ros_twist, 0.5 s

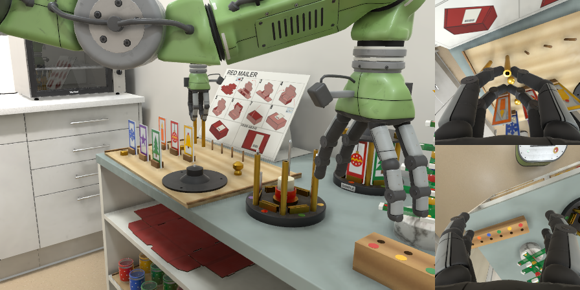R 485 -330 176, 0 0 -100, 0 100 0, 126, tips 18 -74 147, 18 74 147, -18 74 147, -18 -74 147. L 514 536 116, 0 0 -100, -4 -100 0, 8, tips 19 11 147, 18 -13 147, -18 -7 146, -18 6 146. Base. Camera 145 -712 353, 32 91 -25, 94 -33 1

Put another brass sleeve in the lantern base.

right_twist: {linear: {x: 0.000, y: 0.000, z: 0.000}, angular: {x: 0.00, y: 0.00, z: 0.00}}
right_gripper: {position: 0.126}
right_thumb: {thumb_x: 0.000, thumb_y: 0.000, thumb_z: 0.000}
right_index: {index_x: 0.000, index_y: 0.000, index_z: 0.000}
right_middle: {middle_x: 0.000, middle_y: 0.000, middle_z: 0.000}
right_ring: {ring_x: 0.000, ring_y: 0.000, ring_z: 0.000}
left_twist: {linear: {x: 0.001, y: 0.000, z: 0.060}, angular: {x: 0.00, y: 0.00, z: 0.00}}
left_gripper: {position: 0.000}
left_thumb: {thumb_x: 0.000, thumb_y: -0.015, thumb_z: -0.011}
left_index: {index_x: 0.000, index_y: 0.022, index_z: -0.015}
left_middle: {middle_x: 0.000, middle_y: 0.022, middle_z: -0.016}
left_ring: {ring_x: 0.000, ring_y: -0.023, ring_z: -0.016}
cmd_vel: {linear: {x: 0.000, y: 0.000}, angular: {z: 0.000}}
